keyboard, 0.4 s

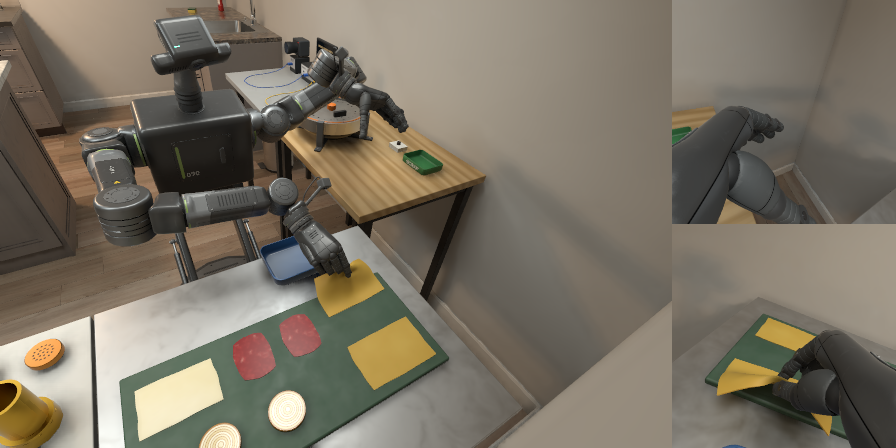R 53 586 517, 46 88 -7, 46 -31 -83, 0, tips 17 50 123, 17 64 126, 7 45 64, -10 41 57, -22 42 51. L 146 363 805, 31 67 -68, -94 11 -32, 96, tips 15 12 123, 21 -106 124, 4 -106 125, -13 -107 122, -28 -104 102. Base. Camera 643, 4 65 76, 100 -6 0

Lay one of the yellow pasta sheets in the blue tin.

R> a21 r78 w9 k3 e2 l1 ring 0 1 -1
